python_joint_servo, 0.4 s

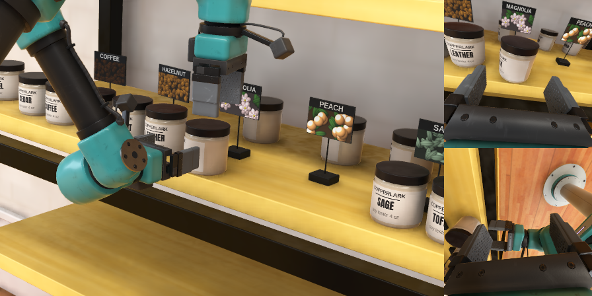R joints -27 39 77 -19 74 96, 660 -51 185, 0 -1 -100, -89 -46 1, 94. L joints -20 47 112 31 -76 150, 701 109 56, 99 17 0, 17 -99 0, 94. Camera -61 -823 425, 66 69 -28, 74 -67 7
right.servo_j([-0.475, 0.679, 1.349, -0.325, 1.299, 1.682])
right.gripper.move(0.094)
left.servo_j([-0.357, 0.825, 1.956, 0.534, -1.318, 2.612])
left.gripper.move(0.094)

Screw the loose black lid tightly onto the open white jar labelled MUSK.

left.servo_j([-0.360, 0.823, 1.961, 0.538, -1.322, 2.612])
